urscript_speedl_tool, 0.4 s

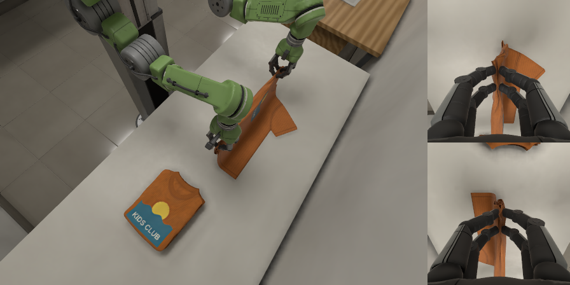R 79 639 252, 2 100 -2, -81 3 59, 1, tips 18 -4 146, 18 13 146, -18 11 147, -18 -7 147. L 321 639 576, 2 100 -1, 80 -2 -60, 1, tips 18 6 147, 18 -11 147, -18 -10 147, -18 7 147. Base. Camera 1622, 7 93 36, 100 -8 0

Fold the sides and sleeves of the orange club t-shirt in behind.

speedl(in_tool([0.001, 0.050, 0.046, 0.11, 0.00, 0.00]), a=5) # right
rq_move(255) # right
set_thumb([0.000, 0.000, 0.000]) # right
set_index([0.000, 0.000, 0.000]) # right
set_middle([0.000, 0.000, 0.000]) # right
set_ring([0.000, 0.000, 0.000]) # right
speedl(in_tool([-0.002, -0.049, 0.047, -0.11, 0.00, 0.02]), a=5) # left
rq_move(255) # left
set_thumb([0.000, 0.000, 0.000]) # left
set_index([0.000, 0.000, 0.000]) # left
set_middle([0.000, 0.000, 0.000]) # left
set_ring([0.000, 0.000, 0.000]) # left
set_base([0.000, 0.000, 0.000])
